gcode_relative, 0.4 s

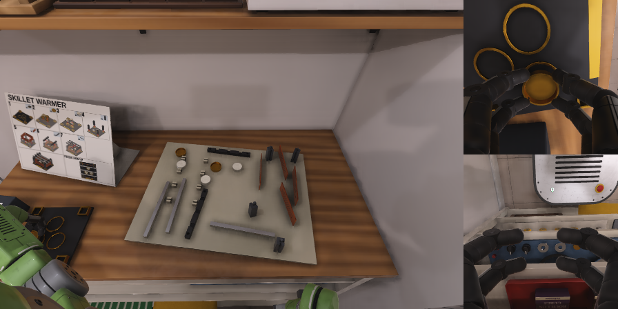R 172 -190 768, 0 0 -100, 0 100 0, 34, tips 19 -25 130, 18 25 131, -18 25 131, -18 -25 130. L 357 618 922, 3 10 -99, -97 25 0, 24, tips 19 20 146, 18 -21 146, -18 -21 146, -18 21 146. Base. Head 0 49. Camera 109 2 1591, 66 0 -75, 0 -100 0

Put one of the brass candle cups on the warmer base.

T2 G91 G1 X-0.2 Y0.5 Z-3.7 A-0.2 B0.1 C0.0 S9.7
